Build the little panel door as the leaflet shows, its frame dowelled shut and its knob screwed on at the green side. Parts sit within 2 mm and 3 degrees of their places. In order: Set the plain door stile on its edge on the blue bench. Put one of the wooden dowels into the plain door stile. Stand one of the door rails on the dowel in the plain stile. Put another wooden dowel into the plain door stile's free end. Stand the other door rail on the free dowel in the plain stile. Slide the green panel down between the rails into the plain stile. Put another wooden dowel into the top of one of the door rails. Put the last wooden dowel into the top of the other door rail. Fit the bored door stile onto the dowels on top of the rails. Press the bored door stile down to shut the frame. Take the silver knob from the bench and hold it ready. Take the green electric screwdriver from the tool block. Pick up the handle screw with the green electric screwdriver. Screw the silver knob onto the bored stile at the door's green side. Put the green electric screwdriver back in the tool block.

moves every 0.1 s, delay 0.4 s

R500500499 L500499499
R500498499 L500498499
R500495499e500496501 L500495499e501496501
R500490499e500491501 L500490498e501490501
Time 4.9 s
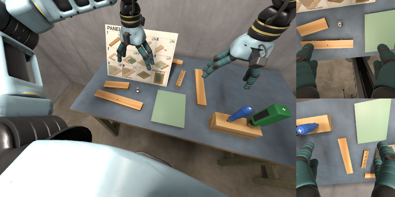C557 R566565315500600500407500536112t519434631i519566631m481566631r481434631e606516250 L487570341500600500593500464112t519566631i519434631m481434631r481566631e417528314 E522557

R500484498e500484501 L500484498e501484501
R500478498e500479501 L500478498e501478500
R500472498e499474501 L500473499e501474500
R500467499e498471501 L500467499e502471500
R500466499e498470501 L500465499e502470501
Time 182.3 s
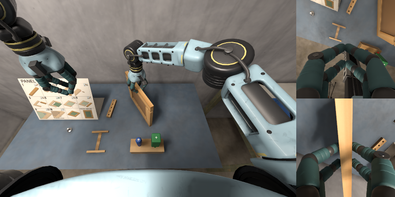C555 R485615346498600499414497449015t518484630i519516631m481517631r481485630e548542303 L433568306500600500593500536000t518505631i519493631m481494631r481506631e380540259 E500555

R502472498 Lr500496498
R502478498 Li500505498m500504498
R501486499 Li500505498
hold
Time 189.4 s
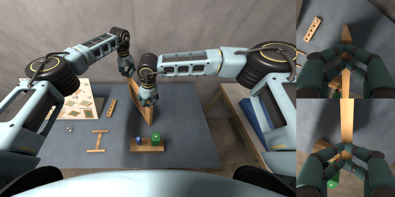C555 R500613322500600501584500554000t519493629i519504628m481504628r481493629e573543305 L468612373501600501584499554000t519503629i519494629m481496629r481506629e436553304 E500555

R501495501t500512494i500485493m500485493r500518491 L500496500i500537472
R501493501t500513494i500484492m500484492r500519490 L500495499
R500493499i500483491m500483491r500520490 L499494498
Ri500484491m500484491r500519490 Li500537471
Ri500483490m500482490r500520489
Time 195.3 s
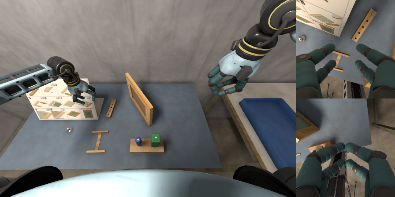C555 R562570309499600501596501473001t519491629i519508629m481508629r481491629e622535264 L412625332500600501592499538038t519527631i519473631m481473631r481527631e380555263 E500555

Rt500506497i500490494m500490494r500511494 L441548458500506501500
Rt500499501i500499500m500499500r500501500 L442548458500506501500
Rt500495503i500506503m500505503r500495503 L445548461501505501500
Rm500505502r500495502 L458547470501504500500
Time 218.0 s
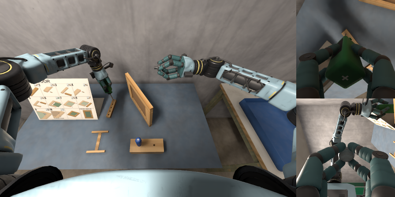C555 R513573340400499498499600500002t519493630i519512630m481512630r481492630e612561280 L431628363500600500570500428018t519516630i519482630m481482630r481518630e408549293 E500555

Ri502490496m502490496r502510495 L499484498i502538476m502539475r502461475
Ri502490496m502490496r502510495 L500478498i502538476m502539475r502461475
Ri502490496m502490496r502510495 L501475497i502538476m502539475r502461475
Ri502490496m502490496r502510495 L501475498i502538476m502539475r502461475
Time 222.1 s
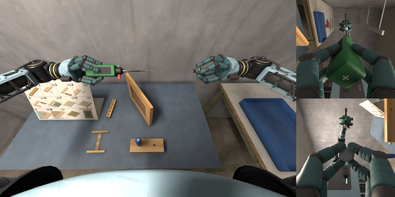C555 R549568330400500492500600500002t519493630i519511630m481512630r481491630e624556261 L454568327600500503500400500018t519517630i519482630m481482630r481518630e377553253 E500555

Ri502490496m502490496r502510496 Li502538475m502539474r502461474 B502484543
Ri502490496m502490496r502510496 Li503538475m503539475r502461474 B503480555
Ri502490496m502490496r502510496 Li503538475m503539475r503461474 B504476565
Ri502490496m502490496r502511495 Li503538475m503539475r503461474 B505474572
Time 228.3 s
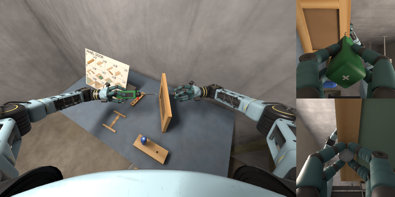C555 R539620341400500492500600500002t519493630i519511630m481511630r481491630e604578281 L467620339600500503500400500018t519517630i519483630m481482630r481518630e395575277 E500555

Ri503490495m503490496r503510495 L506499498i503538476m503539475r503461474
Ri503490496m503490496r503510495 L506499499i503538476m503539475r503461474
Ri503490496m503490496r503510495 Li503538476m503539475r503461474
Ri503490496m503490496r503510495 Li503538475m503539475r503461474
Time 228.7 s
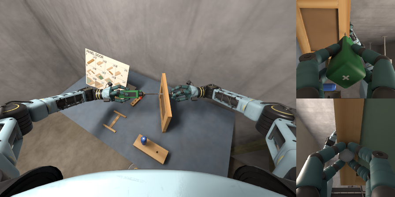C555 R535620341400500492500600500002t519493630i519511630m481511630r481491630e603579281 L471619339600500503500400500018t519517630i519483630m481482630r481518630e396575277 E500555

Ri503490496m503490496r503510496 Li503538475m503539475r503461474
Ri503490496m503490496r503510496 L501498498i503538476m503539475r503461474
Ri503490496m503490496r503510496 Li503538476m503539475r503461474
Ri503490496m503490496r503510495 Li503538476m503539475r503461474
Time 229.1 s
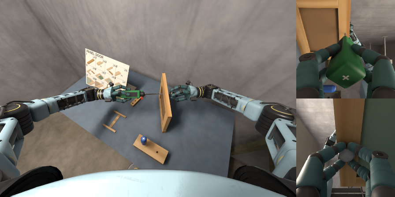C555 R534620341400500492500600500002t519493630i519511630m481511630r481491630e603579281 L473619339600500503500400500018t519517630i519483630m481482630r481518630e396575278 E500555

Ri503490496m503490496r503510495 Li503538476m503539475r503461474
Ri503490496m503490496r503510495 Li503538476m503539475r503461474
Ri503490496m503490496r503510495 Li503538476m503539475r503461474
Ri503490496m503490497r503510496 L502499498i503538476m503539475r503461474
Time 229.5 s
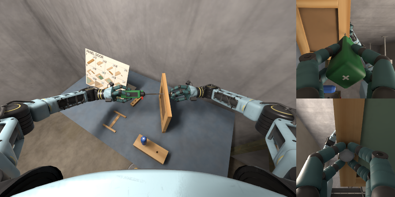C555 R534620341400500492500600500002t519493630i519511630m481511630r481491630e603579281 L473619339600500503500400500018t519517630i519483630m481482630r481518630e396575278 E500555

Ri503490496m503490497r503510496 L504500498i503538476m503539475r503461474
Ri503490496m503490496r503510496 L507500498i503538476m503539475r503461474
Ri503490496m503490496r503510495 L508500499i503538476m503539475r503461474
Ri503490496m503490496r503510495 L508499499i503538476m503539475r503461474
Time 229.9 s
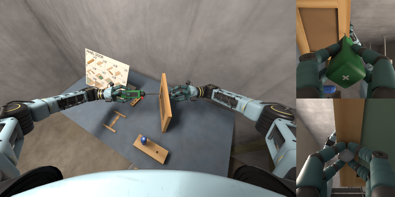C555 R534620341400500492500600500002t519493630i519511630m481511630r481491630e603579281 L473619339600500503500400500018t519517630i519483630m481482630r481518630e396575278 E500555

Ri503490496m503490496r503510495 L507499499i503538476m503539475r503461474
Ri503490496m503490496r503510496 L505499499i503538476m503539475r503461474
R499499499i503490496m503490496r503510496 L504499498i503538476m503539475r503461474
Ri503490496m503490496r503510496 L504498498i503538476m503539475r503461474
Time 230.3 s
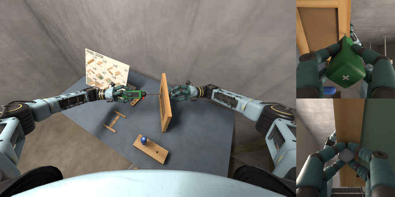C555 R534620341400500492500600500002t519493630i519511630m481511630r481491630e603579281 L475620339600500503500400500018t519517630i519483630m481482630r481518630e397576278 E500555

Ri503490496m503490496r503511495 Li503538476m503539475r503461474
Ri503489495m503489495r503511494 L503498499i503538476m503539475r503461474
R498499498t499507497i503487494m503487494r503513493 Li503538476m503539475r503461474
Rt499508496i503486493m503486493r503515492 Li503538476m503539475r503461474
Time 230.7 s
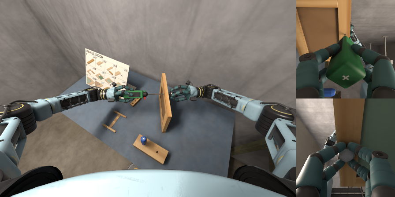C555 R534620341400500492500600500002t519493630i519511630m481511630r481491630e603579281 L477620339600500503500400500018t519517630i519483630m481482630r481518630e397576278 E500555

Rt499509496i503485493m503485493r503515492 Li503538475m503539475r503461474
Ri503485493m503486493r503515492 L502499498i503538475m503539475r503461474
Ri503485493m503486493r503515492 Li503538476m503539475r503461474
Ri503485493m503486493r503515492 Li503538476m503539475r503461474
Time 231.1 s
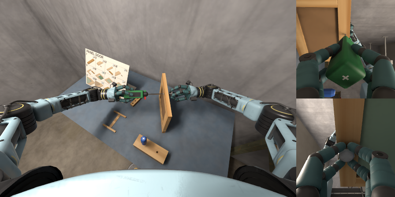C555 R534620341400500492500600500001t519493630i519511629m481511630r481492630e603579282 L477620339600500503500400500018t519517630i519482630m481482630r481518630e397576279 E500555

Ri503485493m503486493r503515492 Li503538475m503539474r503461474
Ri503485493m503486493r503515492 Li503538475m503539474r503461474
Ri503485493m503486493r503515492 Li503538475m503539474r503461474
R499499498i503485493m503486493r503515493 L499498499i503538476m503539475r503461474
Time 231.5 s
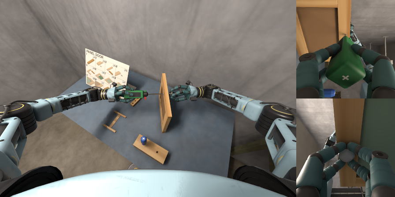C555 R534620341400500492500600500001t519493630i519511629m481511629r481492630e603579281 L477620339600500503500400500018t519517630i519482630m481482630r481518630e397576278 E500555

R500499498i503485493m503486494r503515493 Li503538476m503539475r503461474
R500499499i503485493m503486494r503515493 Li503538476m503539475r503461474
Rt498507497i503488494m503488495r503512494 L499499499i503538476m503539475r503461474
Rt499505498i503491496m503491496r503510496 Li503538476m503539475r503461474
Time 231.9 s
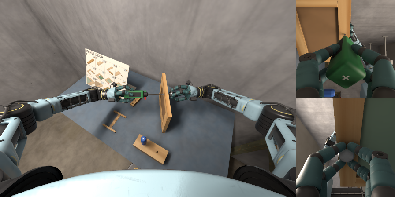C555 R534620341400500492500600500001t519493630i519511629m481511629r481492629e603579281 L477620339600500503500400500018t519517630i519483630m481482630r481518630e397576278 E500555

R500500499i503491496m503491496r503510496 Li503538476m503539475r503461474
R499500499i503490496m503491496r503510496 L500499498i503538476m503539475r503461474
Ri503490496m503490496r503510495 L501498498i503538476m503539475r503461474
R498499498i503490496m503490496r503510495 L502498498i503538476m503539475r503461474
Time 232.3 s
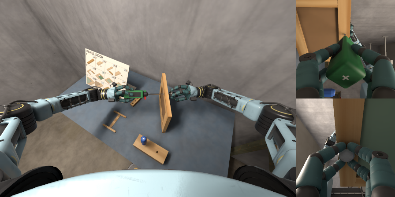C555 R534620341400500492500600500001t519493630i519511629m481511629r481492630e603579282 L477620339600500503500400500018t519517630i519483630m481482630r481518630e397576278 E500555

Ri503490496m503490496r503510495 Li503538476m503539475r503461474
Ri503490496m503490496r503510496 L502499499i503538476m503539475r503461474
Rt499507497i503488495m503489495r503511495 Li503538476m503539475r503461474
Rt499508497i503486494m503487495r503513494 Li503538476m503539475r503461474
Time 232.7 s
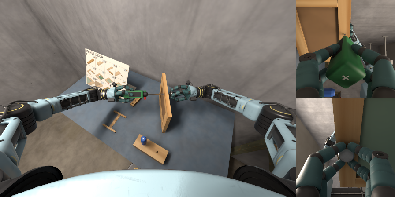C555 R534620341400500492500600500002t519493630i519511629m481511629r481492630e603579282 L477620339600500503500400500018t519517630i519483630m481482630r481518630e397576278 E500555

Rt499509496i503485493m503485493r503515492 Li503538476m503539475r503461474
Ri503485493m503485493r503515492 Li503538476m503539475r503461474
Ri503485493m503485494r503515493 Li503538476m503539475r503461474
Ri503485493m503485494r503515493 Li503538476m503539475r503461474
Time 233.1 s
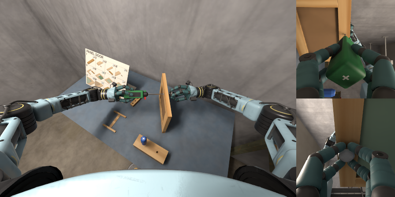C555 R534620341400500492500600500002t519493630i519511629m481511629r481492630e603579282 L477620339600500503500400500018t519517630i519483630m481482630r481518630e397576278 E500555

Ri503485493m503485494r503514493 Li503538476m503539475r503461474
Ri503485493m503486493r503515493 L502498498i503538476m503539475r503461474
R499499498i503485493m503486493r503515493 L501498498i503538476m503539475r503461474
R500499498i503485493m503486493r503515493 Li503538476m503539475r503461474
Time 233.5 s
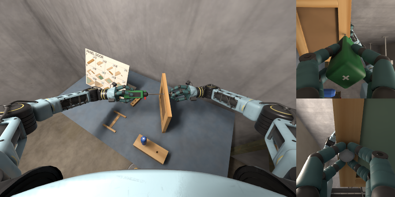C555 R534620341400500492500600500001t519493630i519511629m481511629r481492630e603579282 L477620339600500503500400500018t519517630i519483630m481482630r481518630e397576279 E500555

Ri503485493m503486494r503515493 L501498498i503538476m503539475r503461474
R500499499i503485493m503486494r503515493 Li503538476m503539475r503461474
R500500499i503485493m503486494r503515493 Li503538476m503539475r503461474
Rt498507497i503488495m503488495r503512494 Li503538476m503539475r503461474
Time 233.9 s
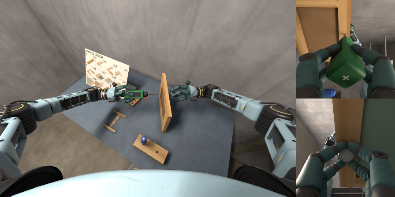C555 R534620341400500492500600500001t519493630i519511629m481511629r481492630e603579282 L477620339600500503500400500018t519517630i519483630m481482630r481518630e397576278 E500555

R498499498t498505498i503490496m503491496r503509496 Li503538475m503539474r503461474
R498499498i503490496m503491496r503510496 L501499499i503538475m503539474r503461474
Rt499506497i503489495m503490495r503510495 L502499498i503538476m503539475r503461474
R498499499t499507496i503487494m503487494r503512494 L503498498i503538476m503539475r503461474
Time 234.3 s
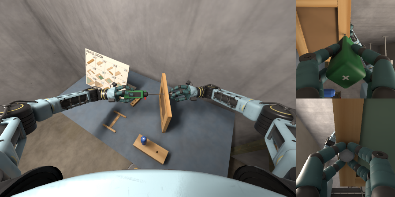C555 R534620341400500492500600500001t519493630i519511629m481511630r481492630e603579282 L477620339600500503500400500018t519517630i519483630m481482630r481518630e397576278 E500555

Rt499509496i503486493m503486493r503514493 L503498498i503538476m503539475r503461474e503498504
Ri503485493m503485493r503515493 Li503538475m503539474r503461474
R497499498i503485493m503485493r503514493 Li503538475m503539474r503461474
Ri503485493m503486494r503514493 Li503538476m503539475r503461474
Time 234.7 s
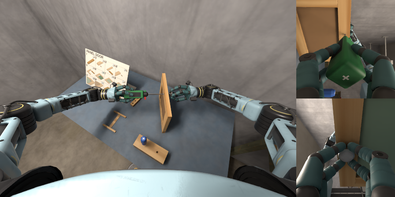C555 R534620341400500492500600500002t519493630i519511630m481511629r481492630e603579282 L477620339600500503500400500018t519517630i519483630m481482630r481518630e397576278 E500555

Ri503485493m503486494r503514493 Lt499477489i503538476m503539475r503461474
Ri503485493m503486494r503514493 Li503538476m503539475r503461474
Ri503485493m503486494r503514493 Li503538476m503539475r503461474
Ri503485493m503486494r503514493 Li503538476m503539475r503461474
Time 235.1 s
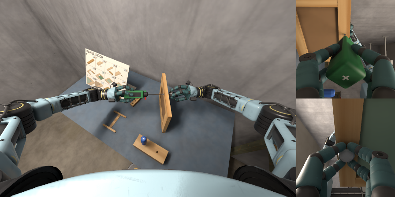C555 R534620341400500492500600500001t519493630i519511629m481511629r481492630e603579282 L477620339600500503500400500018t519517630i519483630m481482630r481518630e397576279 E500555

R498499498i503485493m503486494r503514493 Li503538476m503539475r503461474
R499499498i503485493m503486494r503514493 L501499499i503538476m503539475r503461474
Ri503485493m503486494r503514493 Li503538476m503539475r503461474
R500498499i503485493m503485494r503514493 Li503538476m503539475r503461474
Ri503485493m503485494r503514493 Li503538475m503539474r503461473
Ri503485493m503485493r503514493 Li503538475m503539474r503461473
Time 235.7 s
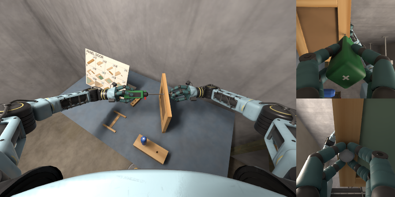C555 R534620341400500492500600500001t519493630i519511629m481511629r481492630e603579282 L477620339600500503500400500018t519517630i519483630m481482630r481518630e397576279 E500555

R499498498i503485493m503485493r503514493 Li503538476m503539475r503461474
R498498498i503485493m503485493r503514493 Li503538476m503539475r503461474
Ri503485493m503486493r503514493 Li503538476m503539475r503461474
R497499499i503485493m503486493r503514493 L502498499i503538475m503539474r503461473
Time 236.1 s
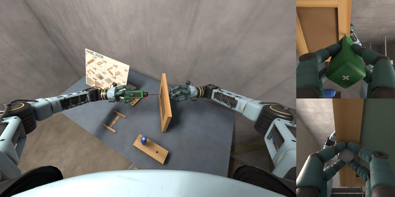C555 R534620341400500492500600500001t519493630i519511629m481511629r481492630e603579282 L477620339600500503500400500018t519517630i519483630m481482630r481518630e398576279 E500555

Ri503485493m503486493r503514493 L503498498i503538475m503539474r503461473
Ri503485493m503486494r503514493 Li503538475m503539474r503461473
Ri503485493m503486494r503514493 Li503538476m503539475r503461474
Ri503485493m503486494r503514493 Li503538476m503539475r503461474
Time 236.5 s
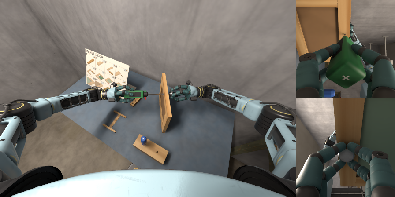C555 R534620341400500492500600500001t519493630i519511629m481511629r481492630e603579282 L477620339600500503500400500018t519517630i519483630m481482630r481518630e398576279 E500555

Ri503485493m503486494r503514493 L503499499i503538476m503539475r503461474
Ri503485493m503486494r503514493 Li503538476m503539475r503461474
Ri503485493m503486494r503514493 Li503538476m503539475r503461474
Ri503485493m503486494r503514493 Li503538476m503539475r503461474
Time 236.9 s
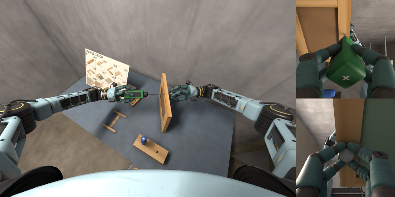C555 R534620341400500492500600500001t519493630i519511629m481511629r481492630e603579282 L477620339600500503500400500018t519517630i519483630m481482630r481518630e397576279 E500555

Ri503485493m503486494r503514493 Li503538476m503539475r503461474
Ri503485493m503486494r503514493 Li503538476m503539475r503461474
Ri503485493m503486494r503514493 Li503538476m503539475r503461474
Ri503485493m503486494r504514493 Li503538476m503539475r503461474
